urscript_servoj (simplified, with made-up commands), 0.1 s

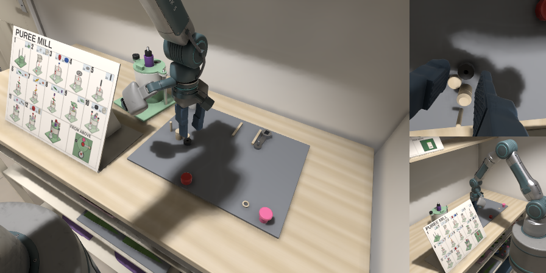R joints 1 35 111 0 35 -71, 542 -10 76, 0 0 -100, -94 34 0, 33. Torso joints 234. Base. Camera 113 -322 546, 64 36 -68, 54 -84 6
servoj([0.0191, 0.6035, 1.9330, 0.0016, 0.6030, -1.2427])
rq_move(162)
set_torso([0.234])
set_base([0.000, 0.000, 0.0000])

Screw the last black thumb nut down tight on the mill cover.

servoj([0.0214, 0.6490, 1.9368, 0.0003, 0.5504, -1.2377])
set_base([0.000, 0.000, -0.0004])
